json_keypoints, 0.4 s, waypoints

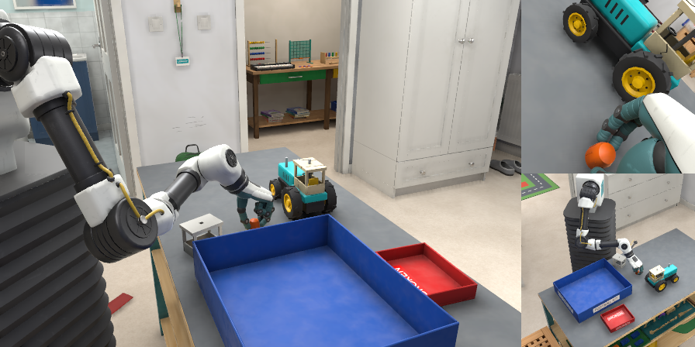R 400 -413 21, 0 1 -100, 86 -51 0, 25, tips 15 27 124, 24 67 125, 6 66 125, -10 43 56, -22 42 51. Base. Camera -520 -858 561, 85 39 -37, 41 -91 -2
{"arm": {"points": [399.9, -413.7, 141.3, 380.7, -401.6, 21.4, 419.4, -424.6, 21.3], "thumb": [14.7, 26.7, 123.8], "index": [24.1, 67.5, 125.2], "middle": [6.1, 66.1, 124.7], "ring": [-9.9, 42.8, 55.8], "little": [-22.2, 42.0, 51.0]}, "base": [0.0, 0.0, 0.000]}

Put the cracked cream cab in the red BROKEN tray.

{"arm": {"points": [420.8, -447.0, 264.4, 390.3, -407.5, 144.6, 471.6, -463.8, 146.2], "thumb": [14.7, -0.1, 123.9], "index": [23.2, 93.9, 125.3], "middle": [6.1, 93.9, 124.9], "ring": [-9.8, 40.7, 65.2], "little": [-21.6, 39.8, 58.2]}, "base": [0.0, 0.3, 0.000]}
